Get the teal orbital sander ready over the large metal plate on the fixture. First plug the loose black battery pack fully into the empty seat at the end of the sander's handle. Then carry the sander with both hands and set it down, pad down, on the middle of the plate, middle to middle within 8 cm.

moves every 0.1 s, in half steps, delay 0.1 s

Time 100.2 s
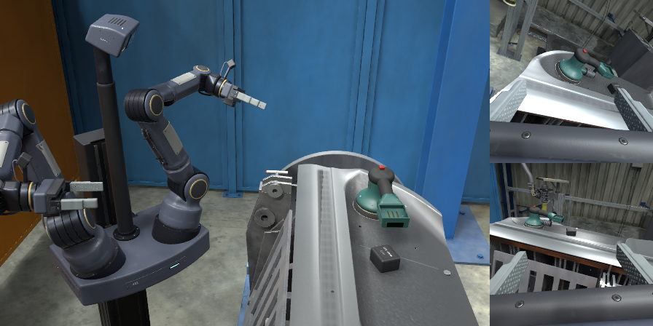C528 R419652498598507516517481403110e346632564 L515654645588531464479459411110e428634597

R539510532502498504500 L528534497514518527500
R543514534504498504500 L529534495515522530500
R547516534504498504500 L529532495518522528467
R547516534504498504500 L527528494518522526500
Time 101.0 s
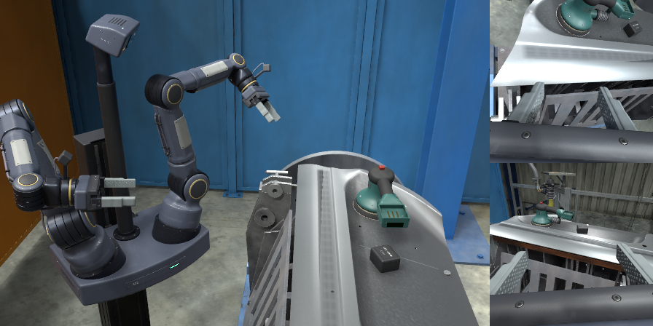C528 R437658511597512519521486403110e344634567 L526667643557568455465470411066e442629610

R545516534504498504500 L529516495522524518500
R545516534504498504500 L531514493523524516500
R545516534504498504500 L533512493525526514500
R545516536504498504500 L537512493525526514500
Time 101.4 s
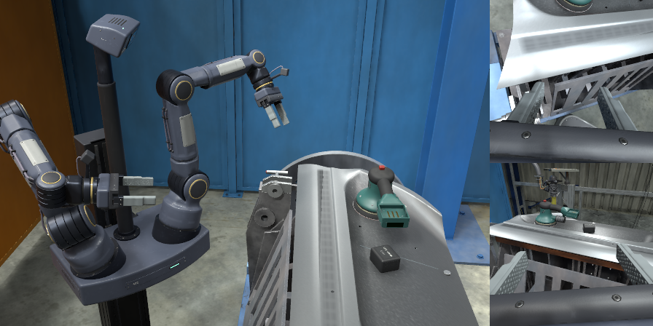C528 R447662518597513521523489403110e343634565 L532671641539582458454478414066e449627617

R545514536504498504500 L539510491525526512500
R545514536 L541508488525526508500
R545514534504498502500 L543506486526528506500
R543516534504498504500 L548504482526528504500
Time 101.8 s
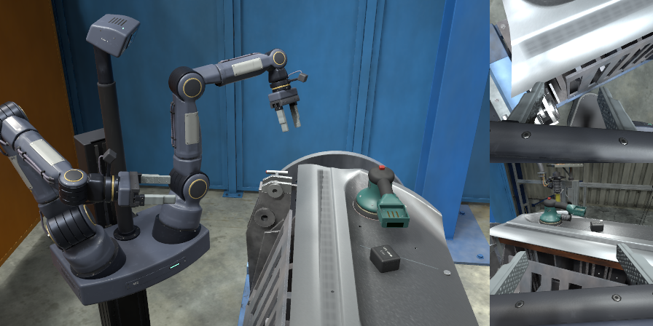C528 R457665526596516523524492403110e343633560 L541673639524592468439489422066e457627624

R543516534504498504500 L552504481526528502500
R545516534504498504500 L556502475526528498500
R545514534 L559502471526528496500
R543514534504498502500 L562500463525528494500
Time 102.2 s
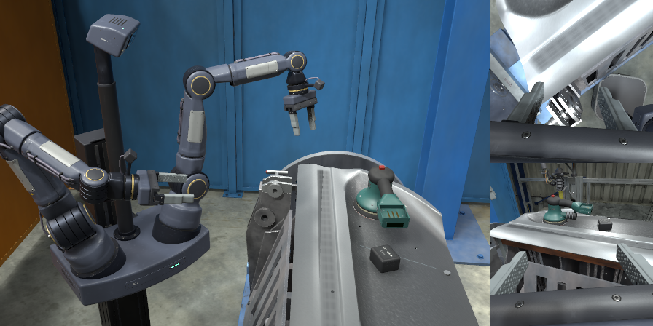C528 R467668533595518525526495404110e345633552 L552674635517597482424501435066e466629631

R543514536504498504500 L564502458525528492500
R543514536504498504500 L567502452523528490500
R545514534504498504500 L569502444523528488500
R543514534 L568504438521528486500
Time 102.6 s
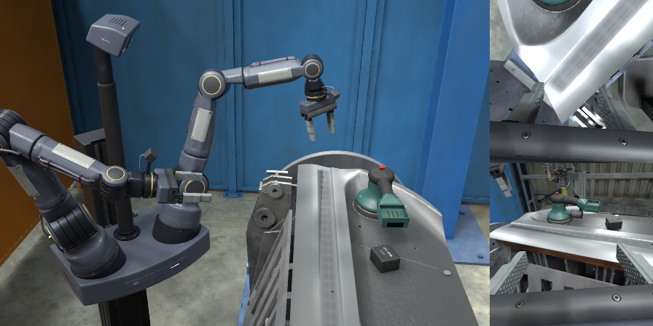C528 R476672540594520526527498404110e350632541 L565675626520598496413515453066e478633638

R543514534504498502500 L569504428520528484500e574534507
R541516534504498504500 L567504422518528482500e573536495
R543514534504498504500 L566506414518528480500e568534482
R541512534504498502500 L561506407516526477500
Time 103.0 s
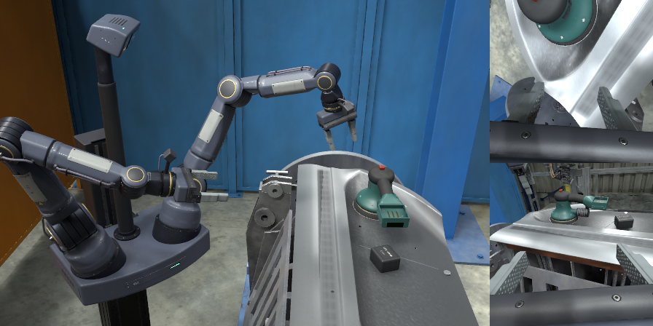C528 R486675547593522528529502404110e358633530 L580676612530595505408530475066e493641640

R539512534504498502500 L557506405512524477500
R533512531 L551508402510524477500
R530510527502500502500 L545508402508522477500
R524508522502498502500 L537508405506518478500
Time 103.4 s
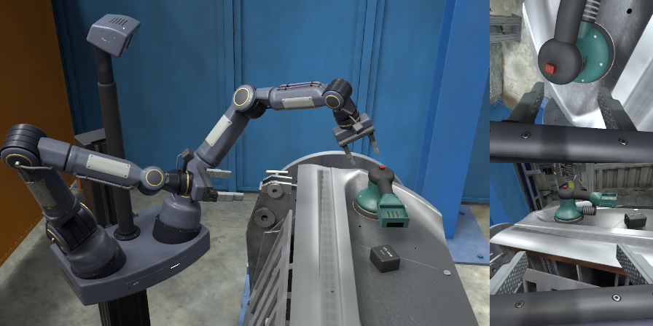C528 R495678553593523530530505405110e370634523 L593678591545589507411546495066e505646632

R520508518502498502500 L530510414504516480500e531522465
R515506513 L521518442501510486500
R511504513 L514522473501506492500
R503500508 L507516493
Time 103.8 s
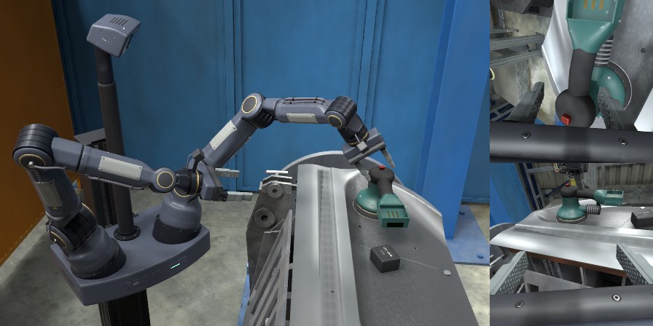C528 R501680557592524531531506405110e376634523 L600681574557582504418557506066e511651625

hold
hold
hold
hold
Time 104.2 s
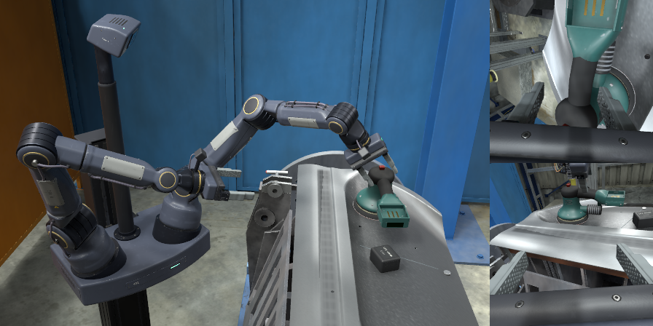C528 R502680558592524531531506405110e378634524 L601684573558581504419558507066e511651624

hold
L496496502
R494496501 L494494503
hold
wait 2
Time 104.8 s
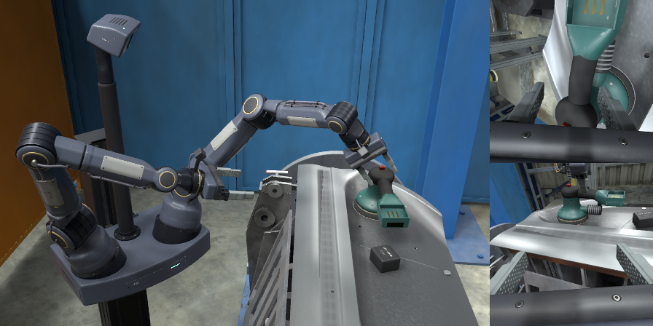C528 R501680558592524531531506405110e377634524 L601683573558581504419558507066e511651625

L502518496
L509538493
L513546493
L512542495
